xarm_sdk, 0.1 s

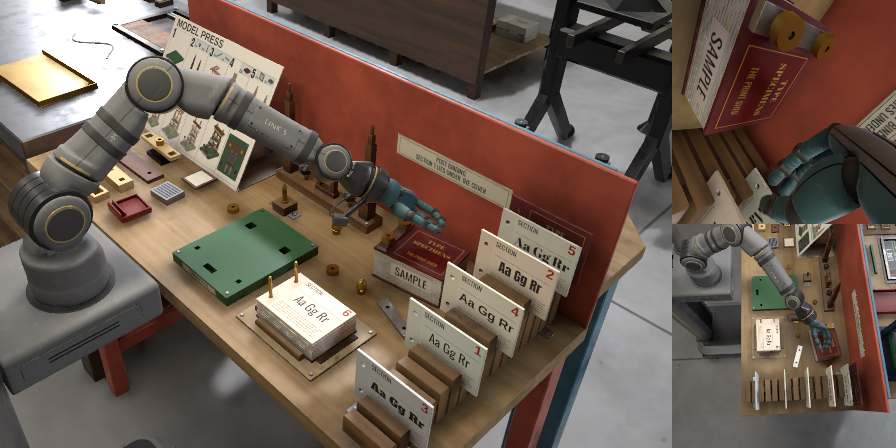R 563 -394 1047, 9 -97 -24, 89 19 -42, 10, tips 13 28 104, 18 51 105, 3 51 105. Base. Camera -235 -949 1765, 56 57 -60, 72 -69 3
arm.set_servo_cartesian([562.7, -393.7, 1047.3, -119.9, 61.0, 158.7])
arm.set_gripper_position(103)
arm.move_thumb(12.9, 28.2, 104.3)
arm.move_index(17.6, 50.6, 105.4)
arm.move_middle(3.2, 50.5, 105.0)
base.move(0.0, 0.0, 0.0)

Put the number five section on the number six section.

arm.set_servo_cartesian([596.0, -414.2, 1048.3, -131.0, 71.1, 147.0])
arm.move_index(18.4, 50.3, 105.3)
arm.move_middle(3.3, 50.3, 104.9)
